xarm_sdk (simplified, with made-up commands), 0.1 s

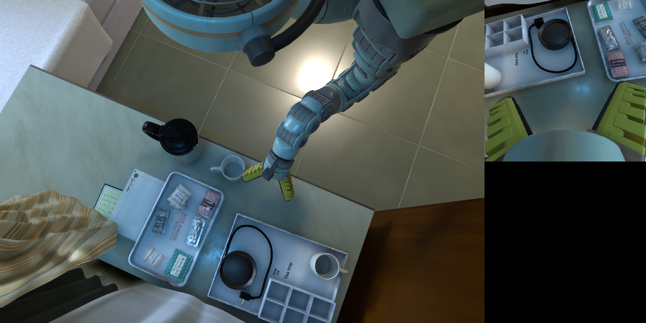R 394 -263 169, 49 -52 -70, -73 -68 -1, 87. Camera 468 -370 1074, -19 8 -98, 37 93 0
arm.set_servo_cartesian([394.2, -263.4, 169.3, -179.2, -45.6, -47.5])
arm.set_gripper_position(849)

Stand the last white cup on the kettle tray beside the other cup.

arm.set_servo_cartesian([339.5, -270.9, 158.3, -179.5, -49.2, -56.6])
arm.set_gripper_position(844)
